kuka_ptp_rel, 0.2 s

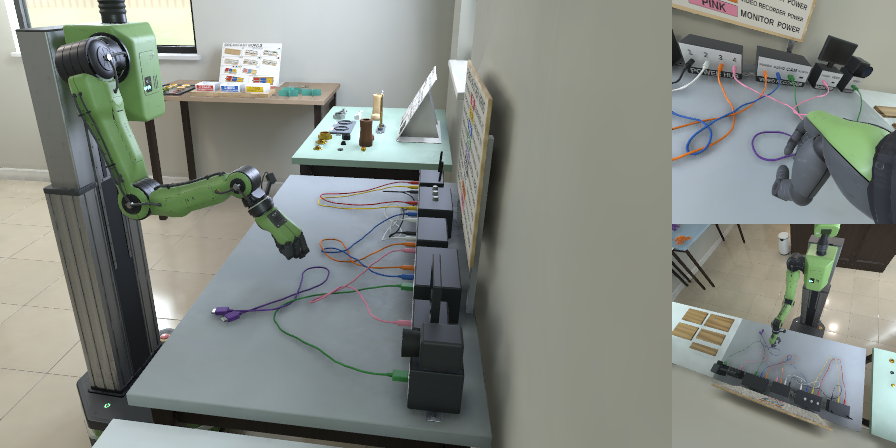R joints 13 4 97 -75 33, 557 -173 53, 4 27 -96, 89 -46 -9, 9, tips 17 30 107, 18 64 108, 6 44 74, -10 41 66. Torso joints 763. Base. Camera 914 -1302 663, -19 89 -41, 98 21 0

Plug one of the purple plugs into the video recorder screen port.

PTP_REL {A1 1.42, A2 -0.43, A3 -3.81, A4 4.64, A5 -10.81}
GRIP(9.6)
